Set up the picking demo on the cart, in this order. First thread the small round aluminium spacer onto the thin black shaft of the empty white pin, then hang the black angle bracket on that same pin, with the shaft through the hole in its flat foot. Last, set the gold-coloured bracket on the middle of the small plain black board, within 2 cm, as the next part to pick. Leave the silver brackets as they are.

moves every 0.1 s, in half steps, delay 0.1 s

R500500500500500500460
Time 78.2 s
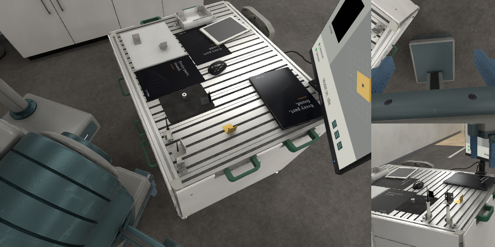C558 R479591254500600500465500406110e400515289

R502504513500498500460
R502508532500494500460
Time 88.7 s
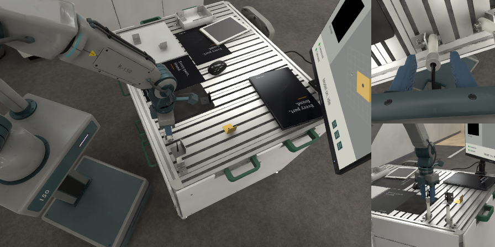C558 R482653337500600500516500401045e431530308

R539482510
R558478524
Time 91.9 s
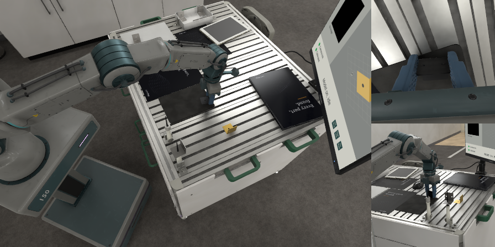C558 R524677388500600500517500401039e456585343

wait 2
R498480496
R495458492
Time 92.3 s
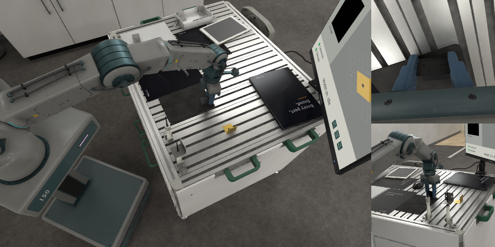C558 R524676388500600500517500401039e456584342

R487436483
R475426468499500502500
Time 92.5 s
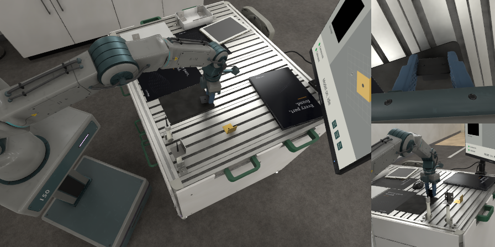C558 R523672387500600501517500401039e455578341

R464424452
R455430440e473398444
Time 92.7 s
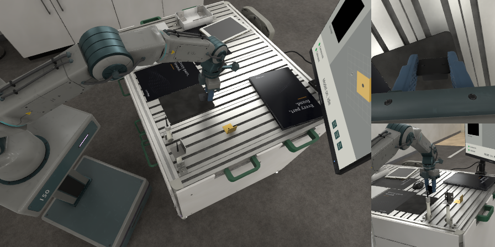C558 R519662382500600500517500401039e453567337

R449434434e468402441
R449436431e462408444
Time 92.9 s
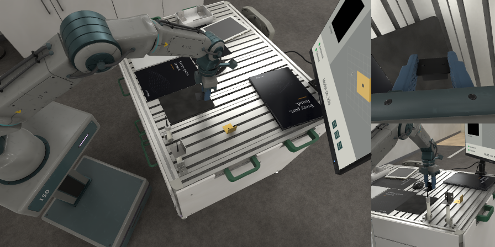C558 R515657377500600500517500401039e450556330

R449438431e455416447
R450438432e451422449
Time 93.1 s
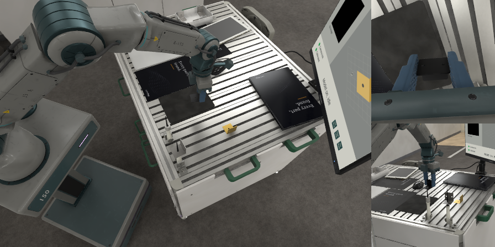C558 R508648368500600500517500401039e445547324

R450436432e448426451
R449436434e443430451
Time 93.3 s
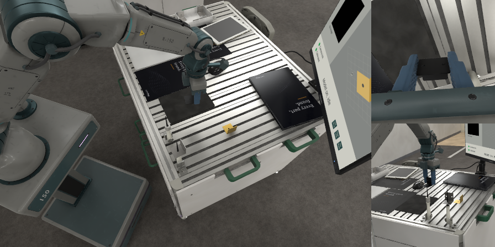C558 R504644362500600500517500401039e439539319

R447440430
R447446430
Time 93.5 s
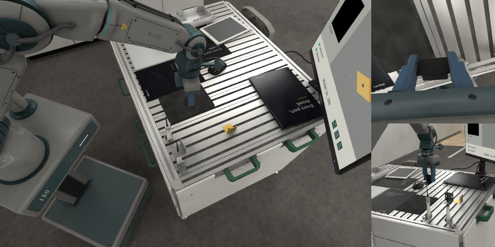C558 R499637355500600500517500401039e433532314

R449460431
R453476436
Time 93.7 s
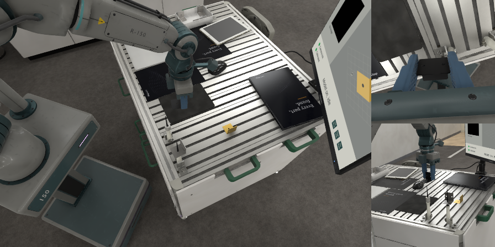C558 R492631346500600500517500401039e426526310

R461492448
R473500464
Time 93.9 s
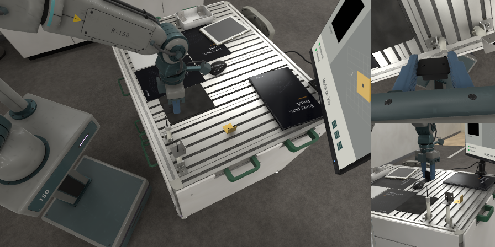C558 R487630340500600500517500401039e422523308

R485502482
hold
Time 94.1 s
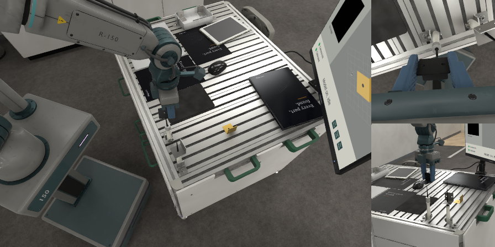C558 R486630338500600500517500401039e420522307

hold
hold
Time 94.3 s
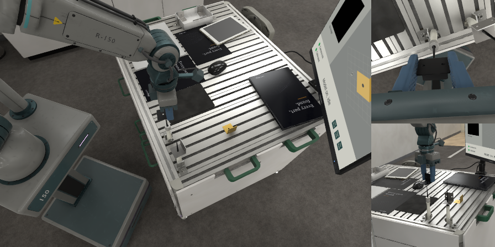C558 R486630338500600500517500401039e420522307

R504504500
R507510500
R507520500
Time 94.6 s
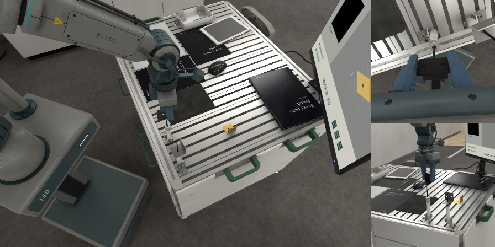C558 R486631338500600500517500401039e421523307

R504526500
R502532501
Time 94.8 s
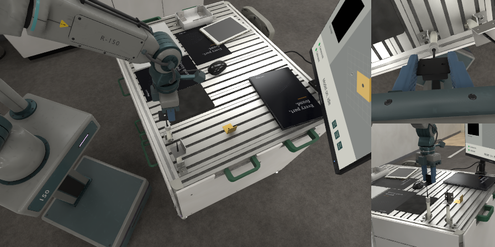C558 R487633338500600500517500401039e423524307

R500538500
R501542498
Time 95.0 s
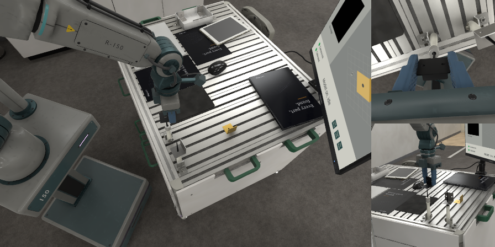C558 R487637338500600500517500401039e425525307

R501540498
R500536500
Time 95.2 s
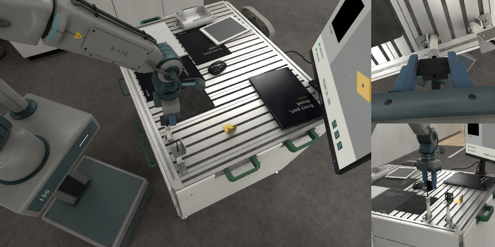C558 R487641338500600500517500401039e427527308

R499530502
R500522500
